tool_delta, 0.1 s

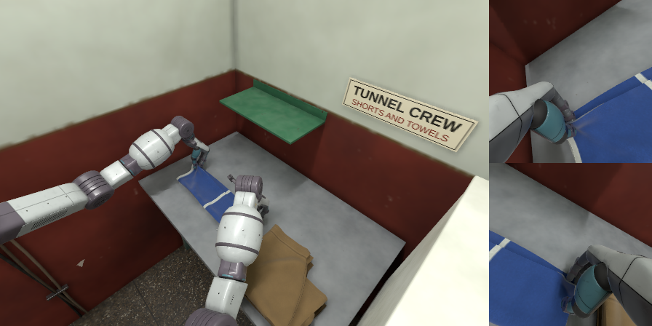R 31 896 650, -29 95 -15, 76 32 57, 38, tips 22 29 153, 30 87 154, 6 87 154. L -244 898 980, -24 94 -24, -66 -34 -67, 0, tips 20 -48 153, 31 -63 155, 5 -62 155. Base. Camera 952, 0 67 74, 100 0 0

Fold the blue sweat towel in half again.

R500510496498501500501t500500500m500501500 L500500500t504473489i498517492m502510494 B500500500
